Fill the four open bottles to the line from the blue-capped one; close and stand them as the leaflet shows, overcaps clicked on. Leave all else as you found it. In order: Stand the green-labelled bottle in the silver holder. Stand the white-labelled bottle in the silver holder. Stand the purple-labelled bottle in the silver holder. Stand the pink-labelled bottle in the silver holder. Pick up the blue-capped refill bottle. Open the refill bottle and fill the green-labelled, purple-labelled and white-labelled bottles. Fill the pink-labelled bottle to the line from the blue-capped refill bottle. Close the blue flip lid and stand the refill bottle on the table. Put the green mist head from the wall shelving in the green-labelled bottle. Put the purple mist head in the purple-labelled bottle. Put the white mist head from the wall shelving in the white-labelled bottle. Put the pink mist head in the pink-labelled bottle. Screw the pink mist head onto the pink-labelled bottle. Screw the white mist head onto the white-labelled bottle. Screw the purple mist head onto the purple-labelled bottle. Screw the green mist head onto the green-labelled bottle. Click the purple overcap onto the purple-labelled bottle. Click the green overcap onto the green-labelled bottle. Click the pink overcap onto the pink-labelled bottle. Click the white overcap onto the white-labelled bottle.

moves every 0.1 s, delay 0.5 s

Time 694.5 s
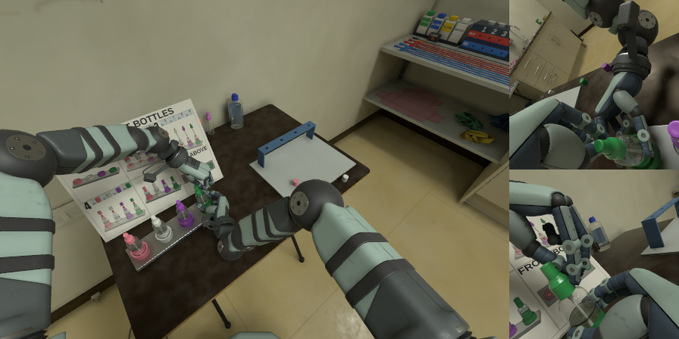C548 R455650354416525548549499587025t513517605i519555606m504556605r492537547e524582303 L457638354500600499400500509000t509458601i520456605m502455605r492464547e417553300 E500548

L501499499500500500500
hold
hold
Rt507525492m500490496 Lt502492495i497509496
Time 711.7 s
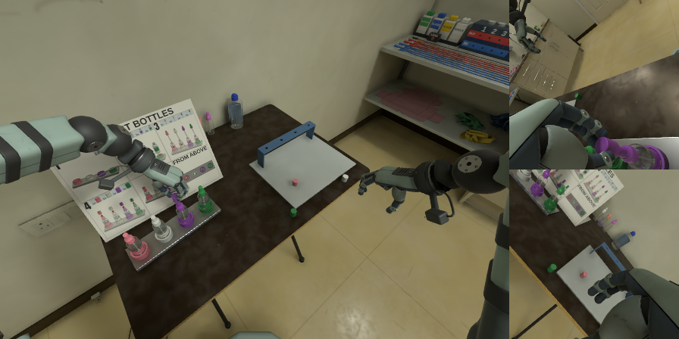C548 R569610328499600500436500577056t512505605i520574606m505574605r492534555e554516282 L443625339500600500401500511013t513474604i520449605m505449605r492464547e397546285 E500548

L500505498
L500504498500500500500
L500505499
L501505499
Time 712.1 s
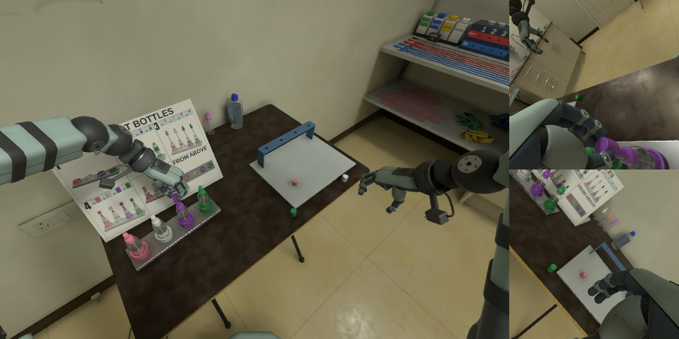C548 R569610328499600500436500577056t512505605i520574606m505574605r492534555e554516282 L443625340502600496401503511013t513474604i520449605m505449605r492464547e398547287 E500548

L501505499
L500504499
L500503499
L500502499
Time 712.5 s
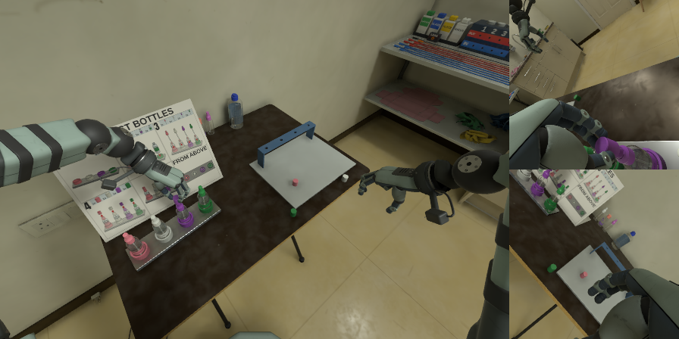C548 R569610328499600500436500577056t512505605i520574606m505574605r492534555e554516282 L443628340502600495401503511013t513474604i520449605m505449605r492464547e398548287 E500548

L500502499
L500502499
L501502499
L501502499t502487496i498510496m500506498
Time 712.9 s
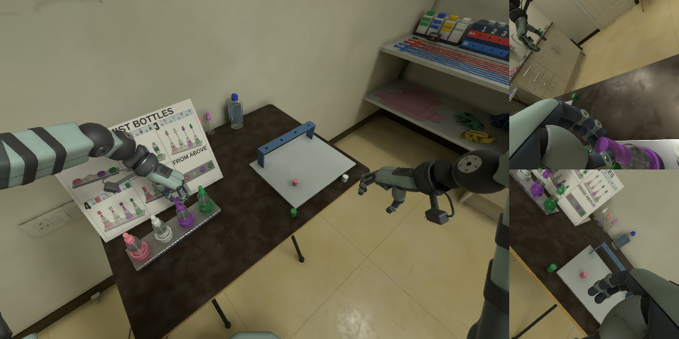C548 R569610328499600500436500577056t512505605i520574606m505574605r492534555e554516282 L443630340502600495401503511013t513474604i520449605m505449605r492464547e399549288 E500548

L500503499
hold
L500503499
L500504499i499508497m500505498
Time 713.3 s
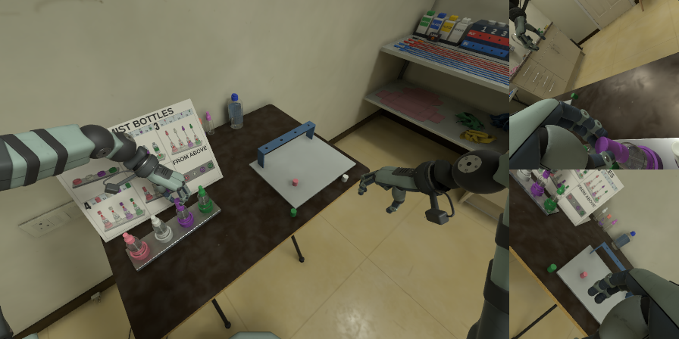C548 R569610328499600500436500577056t512505605i520574606m505574605r492534555e554516282 L443631340503600495401503511013t513474604i520449605m505449605r492464547e399550288 E500548

L500505499
L500499499
hold
hold
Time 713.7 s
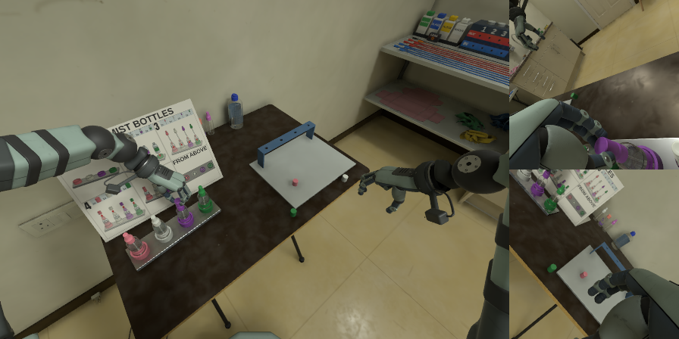C548 R569610328499600500436500577056t512505605i520574606m505574605r492534555e554516282 L443632340503600495401503511013t513475604i519449605m505450605r492464547e399550289 E500548

hold
hold
hold
hold
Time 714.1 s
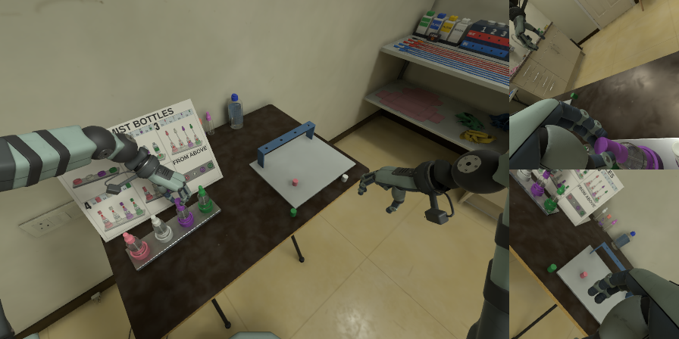C548 R569610328499600500436500577056t512505605i520574606m505574605r492534555e554516283 L443632340502600495401503511013t513475604i519449605m505450605r492464547e399550289 E500548

hold
hold
hold
hold
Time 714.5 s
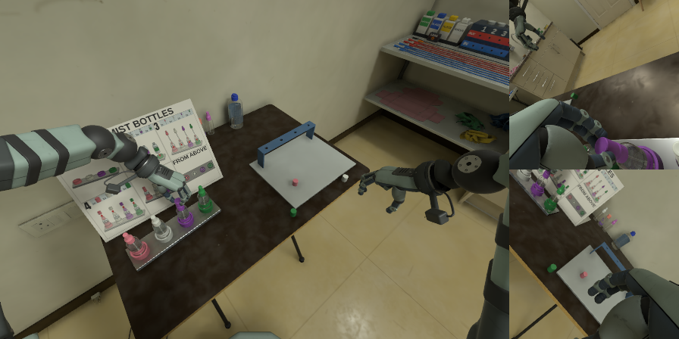C548 R569610328499600500436500577056t512505605i520574606m505574605r492534555e554516282 L443632340502600495401503511013t513475604i519449605m505450605r492464547e399550289 E500548

hold
hold
hold
hold
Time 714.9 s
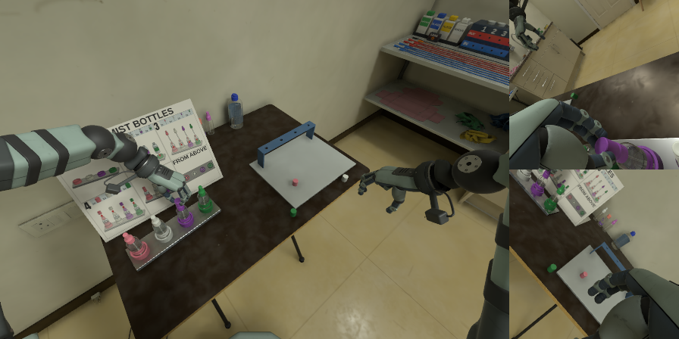C548 R569610328499600500436500577056t512505605i520574606m505574605r492534555e554516282 L443632340502600495401503511013t513475604i519449605m505450605r492464547e399550289 E500548

hold
hold
hold
hold
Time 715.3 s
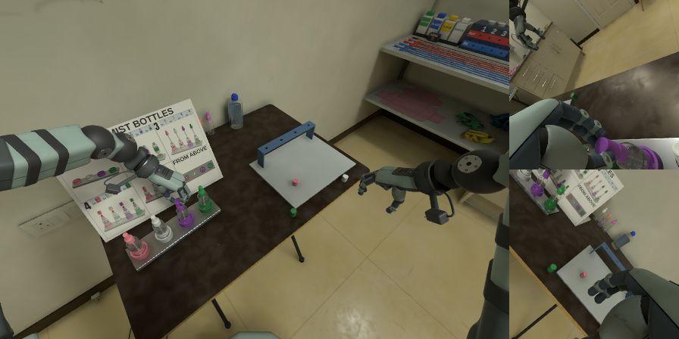C548 R569610328499600500436500577056t512505605i520574606m505574605r492534555e554516282 L443632340502600495401503511013t513475604i519449605m505450605r492464547e399550289 E500548

Lt502488497i499507498m500504499
L500500499t501495499i500503499m500502499
Lt500501500i500500499m500500499
Li500499500m500499500
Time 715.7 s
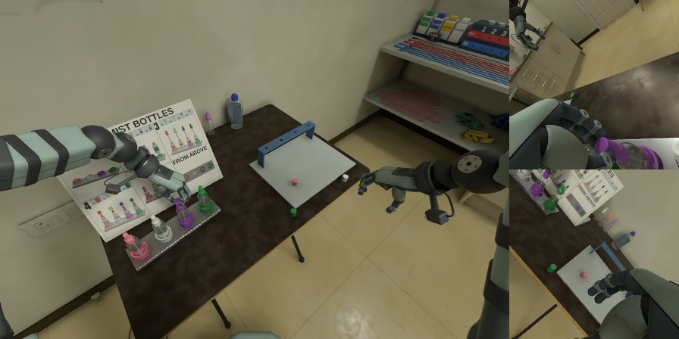C548 R569610328499600500436500577056t512505605i520574606m505574605r492534555e554516282 L443632340502600495401503511013t513475604i519449605m505450605r492464547e399550289 E500548

Lm500499500
Lt500501500i500499500m500499500
Lt500502500i500498500m500497500
Lt500506500i500492500m500492500r500501502
